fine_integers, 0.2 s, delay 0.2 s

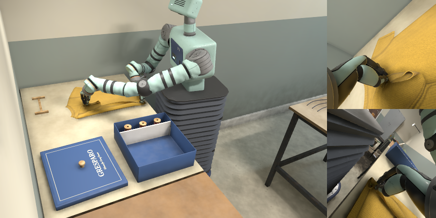R 297 -7 20, -2 13 -99, -11 98 14, 0, tips 15 35 103, 18 46 105, 5 43 103. L 616 -46 17, 0 0 -100, -48 88 0, 0, tips 14 -35 103, 19 -44 105, 6 -42 104. Base. Camera 700 1380 923, -31 -78 -55, -94 32 8
29705,-723,2000,1737,-31204,-2131,0,1457,3524,10286,1757,4642,10536,477,4285,10306,61627,-4601,1675,-7708,30426,25,0,1396,-3504,10336,1870,-4404,10546,642,-4203,10361,0,0,0

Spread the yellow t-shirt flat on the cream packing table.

29720,-724,1971,1736,-31200,-2136,0,1358,3422,10288,1790,4643,10438,326,4873,10414,61610,-4638,1946,-7708,30430,9,0,1291,-3500,10337,1764,-4512,10451,424,-4704,10465,3,-2,-2
